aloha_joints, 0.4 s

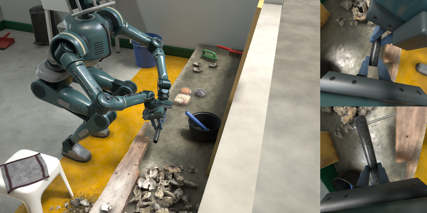R joints 54 24 -90 89 41 -67 -26, 463 -63 325, 29 5 -96, -94 -16 -29, 23. L joints 57 26 -95 81 -99 35 -31, 453 3 325, 9 -56 -83, -99 -16 0, 24. Torso joints 8. Camera 943 -1464 1453, -27 79 -55, 94 33 2
[0.990, 0.461, -1.664, 1.406, -1.736, 0.613, -0.549, 0.22, 0.934, 0.417, -1.568, 1.545, 0.708, -1.172, -0.447, 0.21, 0.008]

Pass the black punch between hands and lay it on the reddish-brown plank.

[0.989, 0.460, -1.663, 1.408, -1.733, 0.612, -0.551, 0.00, 0.936, 0.412, -1.568, 1.542, 0.708, -1.175, -0.446, 0.46, 0.009]
